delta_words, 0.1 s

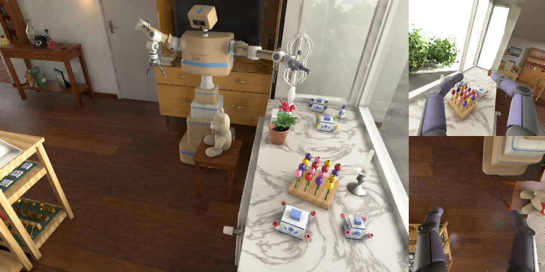R -400 821 2060, 0 100 0, 96 0 -28, 126, tips 0 -74 146, 0 74 147. L 544 584 1493, 8 -8 -99, -95 -31 -5, 53, tips 0 35 146, 0 -34 147. Base. Camera 1110, -1 56 83, 100 2 0

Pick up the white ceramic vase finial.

R left 1 L left 1 up 1 tipaway 0 open 1t500500500i500500500 B500558498
